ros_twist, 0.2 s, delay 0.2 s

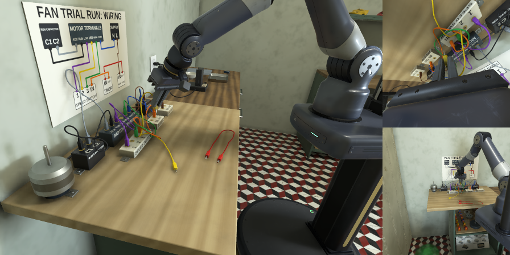R 676 -27 140, 39 -27 -88, 74 66 12, 10. Base. Camera 649 649 388, -12 -89 -44, -99 10 6

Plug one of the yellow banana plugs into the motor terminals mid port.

twist: {linear: {x: 0.223, y: -0.092, z: -0.068}, angular: {x: -0.58, y: -0.35, z: 0.58}}
gripper: {position: 0.000}
cmd_vel: {linear: {x: 0.000, y: 0.000}, angular: {z: 0.00}}
